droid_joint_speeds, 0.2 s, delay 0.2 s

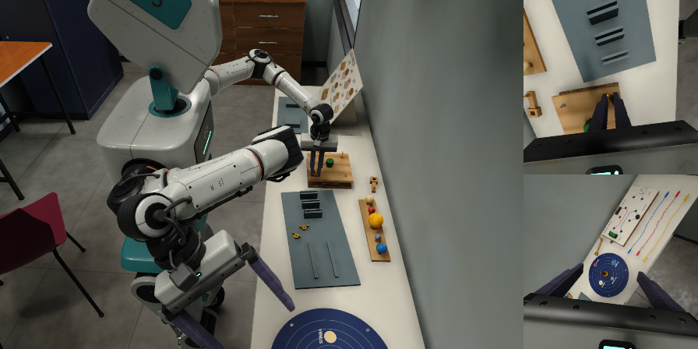R joints 109 -14 60 133 87 112 -50, 310 -465 403, 56 -15 -82, -78 -42 -46, 128. L joints 82 57 -101 95 -96 72 -50, 465 318 58, 1 -1 -100, -100 0 -1, 14. Torso joints 395. Base. Camera 351 -745 986, -6 74 -67, 100 8 -1

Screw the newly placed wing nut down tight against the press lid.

[0.00, 0.00, 0.00, 0.00, 0.00, 0.00, -0.01, 0.00, -0.01, 0.05, 0.01, 0.04, -0.03, -0.04, -1.00, 1.00, 0.001, 0.000, 0.000, 0.00]
